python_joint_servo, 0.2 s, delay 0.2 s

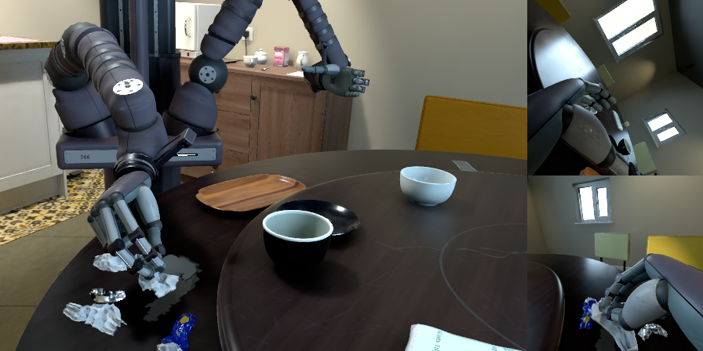R joints -20 74 -16 38 103 -25 -55, 929 8 28, 65 31 -69, 67 -67 32, 0, tips 14 38 140, 24 43 141, 7 49 142, -9 35 61, -23 34 55. L joints 79 1 0 127 98 88 -52, 365 458 209, 76 -63 15, -64 -77 3, 114, tips 15 24 137, 21 -109 141, 4 -109 141, -13 -110 136, -28 -111 118. Torso joints 383. Camera 1516 -4 359, -91 24 -33, 24 97 5
right.servo_j([-0.356, 1.291, -0.276, 0.655, 1.794, -0.443, -0.955])
right.gripper.move(0.000)
right.move_thumb(0.014, 0.038, 0.140)
right.move_index(0.024, 0.043, 0.141)
right.move_middle(0.007, 0.049, 0.142)
right.move_ring(-0.009, 0.035, 0.061)
right.move_little(-0.023, 0.034, 0.055)
left.servo_j([1.380, 0.011, 0.001, 2.222, 1.705, 1.533, -0.907])
left.gripper.move(0.114)
left.move_thumb(0.015, 0.024, 0.137)
left.move_index(0.021, -0.109, 0.141)
left.move_middle(0.004, -0.109, 0.141)
left.move_ring(-0.013, -0.110, 0.136)
left.move_little(-0.028, -0.111, 0.118)
torso.move(0.383)

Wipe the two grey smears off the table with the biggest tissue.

right.servo_j([-0.534, 1.202, -0.463, 0.941, 1.670, -0.415, -0.621])
right.move_thumb(0.015, 0.047, 0.138)
right.move_index(0.023, 0.039, 0.139)
right.move_middle(0.006, 0.043, 0.139)
right.move_ring(-0.009, 0.035, 0.060)
right.move_little(-0.023, 0.034, 0.054)
